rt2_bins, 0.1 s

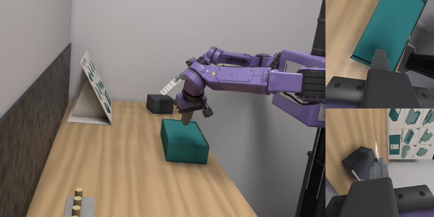R 513 -405 196, 77 -3 -63, 63 10 77, 0. L 570 135 148, -2 -54 -84, -95 -25 19, 0. Base. Camera 838 1363 507, -14 -96 -25, -99 12 11

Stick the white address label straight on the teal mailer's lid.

0 129 150 129 128 128 125 255 128 128 128 128 128 128 255 128 128 128
